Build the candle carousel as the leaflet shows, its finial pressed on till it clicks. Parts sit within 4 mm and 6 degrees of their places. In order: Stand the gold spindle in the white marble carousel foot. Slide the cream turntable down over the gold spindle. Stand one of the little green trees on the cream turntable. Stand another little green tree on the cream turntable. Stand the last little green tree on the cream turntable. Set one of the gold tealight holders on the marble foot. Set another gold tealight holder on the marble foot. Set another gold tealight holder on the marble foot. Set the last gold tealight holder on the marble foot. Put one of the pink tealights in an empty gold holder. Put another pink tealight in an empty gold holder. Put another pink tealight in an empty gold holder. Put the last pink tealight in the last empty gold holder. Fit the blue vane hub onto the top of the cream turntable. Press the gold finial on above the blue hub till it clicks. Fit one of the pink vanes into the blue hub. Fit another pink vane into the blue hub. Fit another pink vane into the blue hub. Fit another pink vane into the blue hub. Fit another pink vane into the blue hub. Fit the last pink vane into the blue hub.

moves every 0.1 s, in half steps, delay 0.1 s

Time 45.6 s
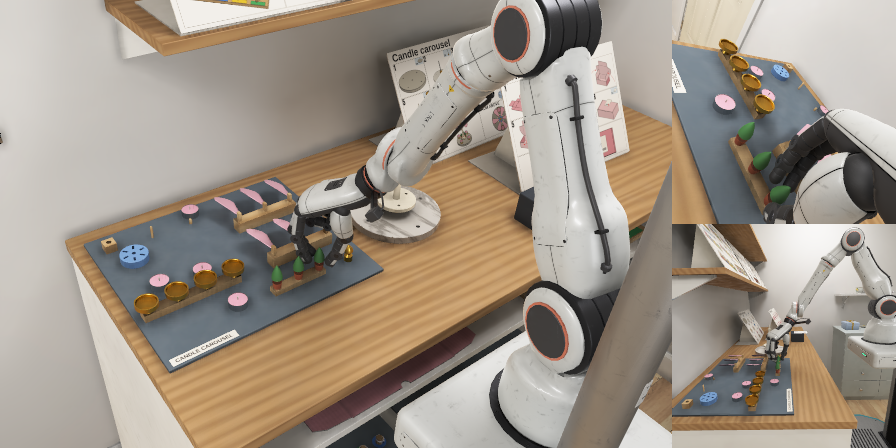C537 R498708506496600502406495533022t522545677i533587678m509588678r486557594l469556584e562566440

Rt500504500i500494500m500494500
Rt499504500i500494500m500495500
Rt500501499i500498499m500499499
Rt500505498i500498498m500498498r500500498l501500499
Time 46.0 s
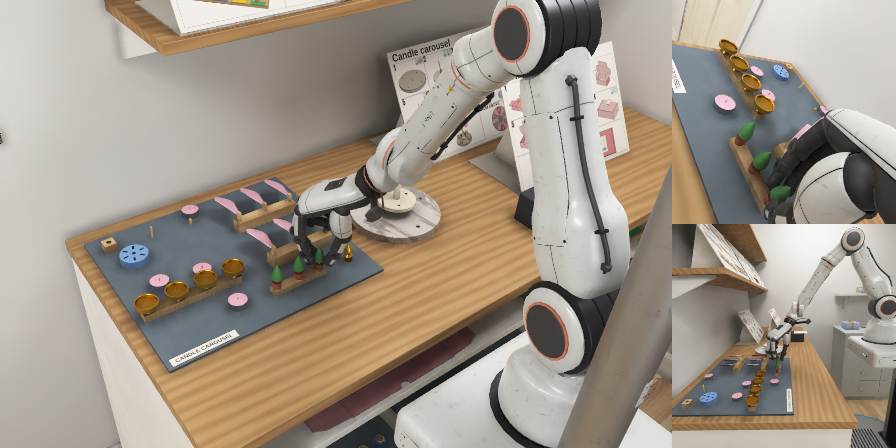C537 R498708506496600502406495533014t521547677i534581679m509583679r486557594l469556584e562566440

Rt501509497i499497498m500496498r500500496l501501496
Rt501511497i499496499r500500496
R502494498r500500496l501501496
R502486498t501509498m499495498r500500496l501501497
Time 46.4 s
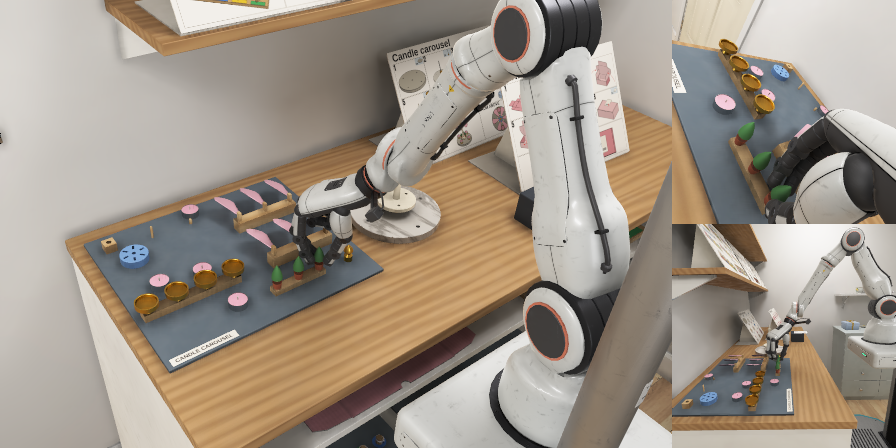C537 R498708506496600502406495533013t522548676i534582678m509583678r486557590l470557580e562566440

R502474500r500500496l501501497
R500464502r500501496l500501497
R502456516500498500500
R503454536500494500500i499495498r500501496l500501497
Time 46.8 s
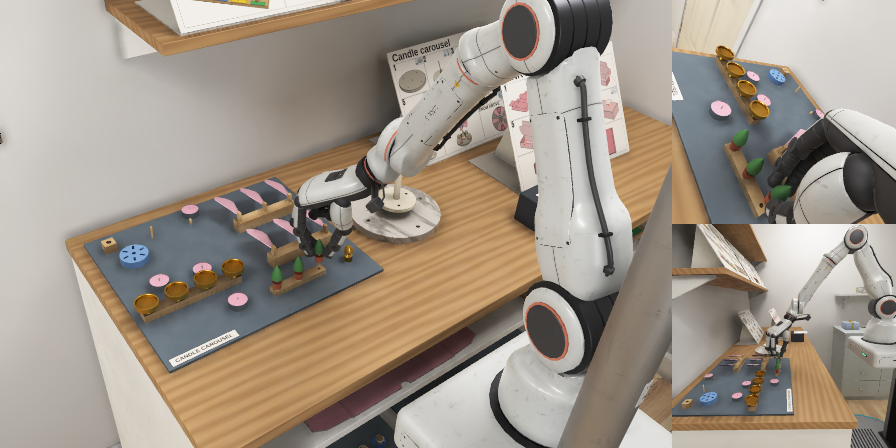C537 R498701508496600502406495533012t522549676i534582678m509583678r486558585l470558576e564563436

R504456562500490500500
R506464586500482500500r500501496l500501497
R512472601498476500500
R521482609498474500500i499496499m500496498r499502498
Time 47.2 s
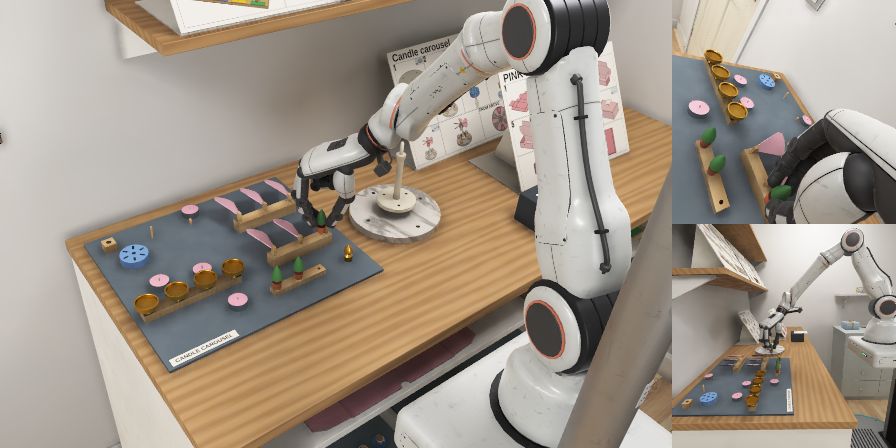C537 R499693525496600501402495520012t522548676i534581678m509583678r486559581l469559573e565568445

R527488608500472500500
R533492607502468500500
R538496597500468500500
R542498584500470500500
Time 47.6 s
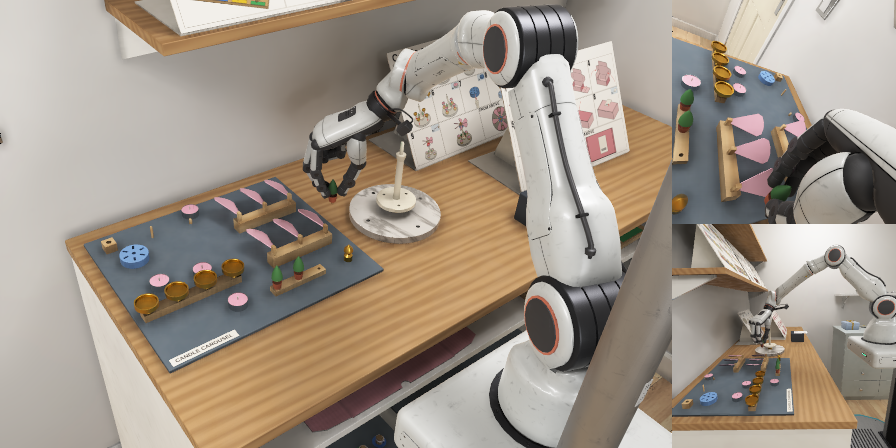C537 R506691548496600500400496497012t522549676i534581678m509583678r486560580l469560572e565583464

R548500576502470502500
R559502565502466502500
R571506551500464500500
R576510533500466498500
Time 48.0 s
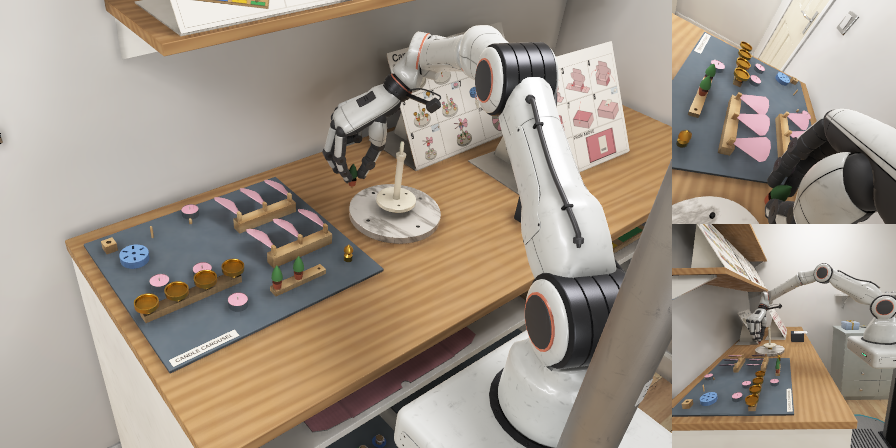C537 R517692560495600500403496475012t522549676i534581678m509583678r486560580l469560572e568597475

R572512515500472500500
R559514502500482500500
R542516498500490498500
R524512496
